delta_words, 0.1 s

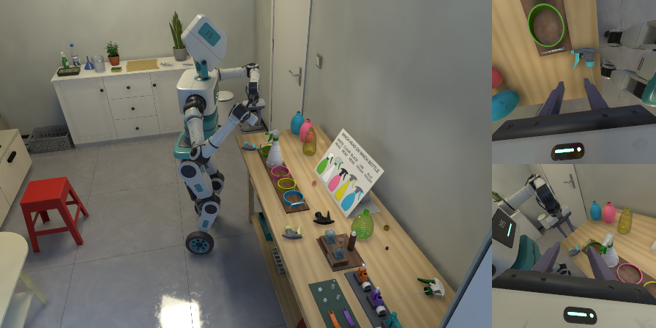R 11 882 1709, 19 53 82, 77 44 -46, 69. L 36 1089 2012, 3 100 7, -98 4 -17, 50. Base. Camera 1239, -1 57 82, 100 2 0

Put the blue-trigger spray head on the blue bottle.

R left 27 up 49 near 1 tipaway 4 ccw 2 tipleft 5 close 5 L left 35 down 30 near 17 tipaway 7 tipleft 3 B500500500
